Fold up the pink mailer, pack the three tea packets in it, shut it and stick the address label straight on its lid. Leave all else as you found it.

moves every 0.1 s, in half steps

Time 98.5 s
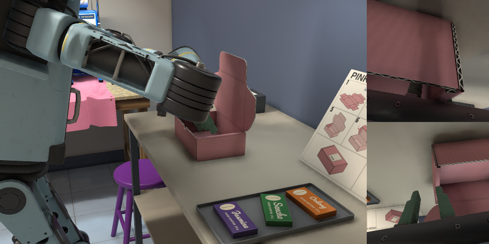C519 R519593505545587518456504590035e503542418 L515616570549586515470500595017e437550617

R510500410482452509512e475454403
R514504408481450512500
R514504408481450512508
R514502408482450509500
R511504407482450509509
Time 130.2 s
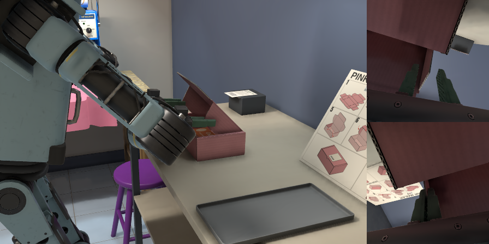C519 R523592518597510522479492597002e490569433 L498590566593512535464508593034e421565618

L473490558509512522500
L483490582512518532500e442416585
L502488575515522539500e457404574
L521490554522524543500e479408551
L533490539524526544500
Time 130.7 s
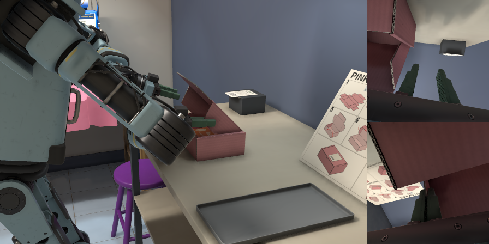C519 R523592518597510522479492597002e490569433 L496587583590537522482486597034e411545635

L535490534525526545503
L534490532525526545500
L531486529523526545504
L526478520523528545500
L520468512523530545505
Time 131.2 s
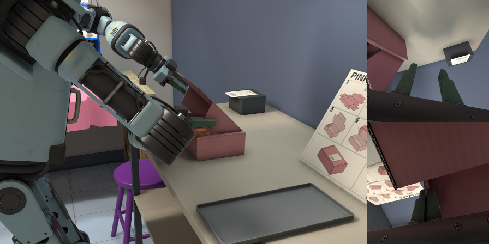C519 R523592518597510522479492597002e490569433 L505583591573567513517463591041e415525639

L511456499518532545500
L504446489515534544505e530418489
L498440483515538542500
L497436481513538543505
L497436481513536543500
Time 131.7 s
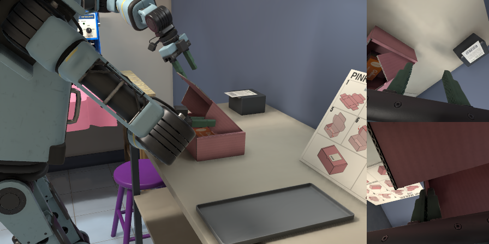C519 R523592518597510522479492597002e490569433 L506568588545589506559465573056e424505635

L497438477512536541506
L500448464510536538500
L507460447508534534505
L519476419503530528500e574478433
L527492394498526523503e583488420
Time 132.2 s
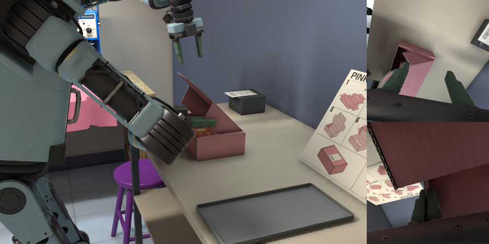C519 R523592518597510522479492597002e490569433 L508555575515599503587485546067e439495622

L532500383497526521500e585500410
L531508384498524519500e579510404
L526520401497518513500e562516415
L520532425497510508500
L511528461
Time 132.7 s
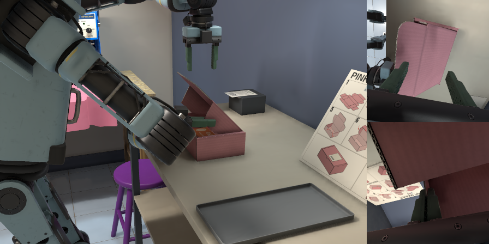C519 R523592518597510522479492597002e490569433 L515559547500600500596500529070e458498599

L504510487
hold
hold
L492518497
L482534496502498499500
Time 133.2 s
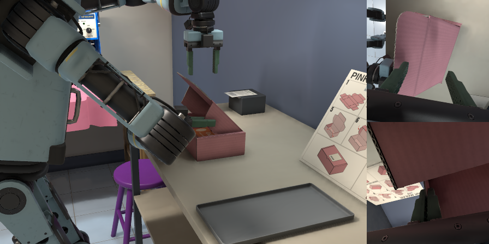C519 R523592518597510522479492597002e490569433 L515562545500600500596500529070e459499598

L477538494
L476532492499498498500
L478536493500500496500
L482542496503500492500
L490542498506500486500
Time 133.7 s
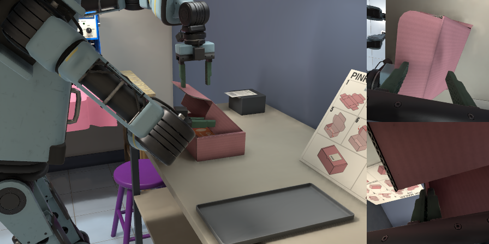C519 R523592517597509522479491597002e490570433 L509571543504600501595496530070e458503601

L498540501509500478500e496498506
L504534504509500473500e497494504
L509530504507500474500e499498503
L512524505507502478500
L509516504506502486500
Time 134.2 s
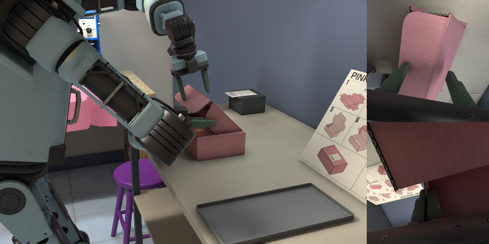C519 R523592518597510522479491597002e490570433 L510579544525597507592474529070e457503602

L501504502503500496500
L495494498497500508500
L490480498495500516500
R500500500500500500532 L490474498493500522500
R502502495 L495480498496500515500
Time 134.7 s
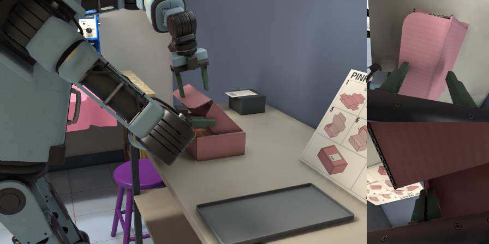C519 R523592518597511521479492597002e490570433 L509575543516599505594483530070e457502602

R503502492 L499494498498500505500
R501502493
R494500496
R466496490
R438492480499498503500e487510488
